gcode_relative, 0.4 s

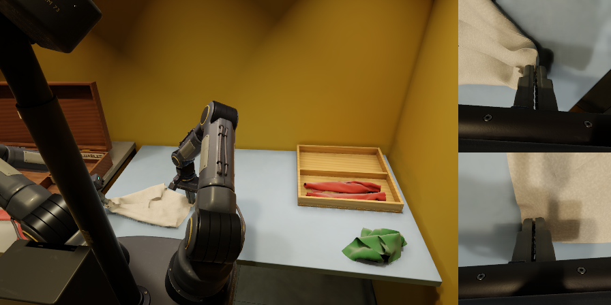R 496 19 793, 0 0 -100, 25 97 0, 2. L 414 358 833, 14 -34 -93, -34 86 -37, 2. Base. Camera -360 -339 1634, 81 17 -56, 16 -98 -7

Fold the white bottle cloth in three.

T1 G91 G1 X0.7 Y0.5 Z5.9 A0.0 B0.0 C0.0 S20.0
T2 G91 G1 X0.0 Y0.0 Z0.0 A0.0 B0.0 C0.0 S0.0
